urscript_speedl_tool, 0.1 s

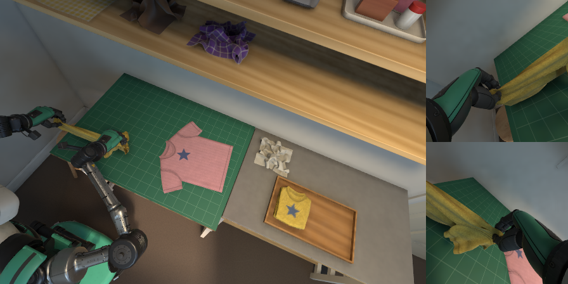R -328 845 431, 5 98 20, 25 -21 94, 0, tips 16 46 121, 20 61 125, 4 60 125, -13 56 122, -27 58 109. L -577 843 513, 8 98 20, -36 21 -91, 0, tips 16 -47 120, 20 -61 125, 4 -60 125, -12 -56 122, -28 -58 109. Base. Camera 1007, 10 87 48, 99 -12 0

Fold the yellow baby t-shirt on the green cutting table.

speedl(in_tool([-0.044, 0.118, -0.121, -0.24, 0.06, -0.17]), a=5) # right
rq_move(255) # right
set_thumb([0.000, 0.000, 0.000]) # right
set_index([0.000, 0.000, 0.000]) # right
set_middle([0.000, 0.000, 0.000]) # right
set_ring([0.000, 0.000, 0.000]) # right
set_little([0.000, 0.000, 0.000]) # right
speedl(in_tool([0.022, -0.067, -0.142, 0.27, -0.02, -0.15]), a=5) # left
rq_move(255) # left
set_thumb([0.000, 0.000, 0.000]) # left
set_index([0.000, 0.000, 0.000]) # left
set_middle([0.000, 0.000, 0.000]) # left
set_ring([0.000, 0.000, 0.000]) # left
set_little([0.000, 0.000, 0.000]) # left
set_base([0.000, 0.000, 0.00])
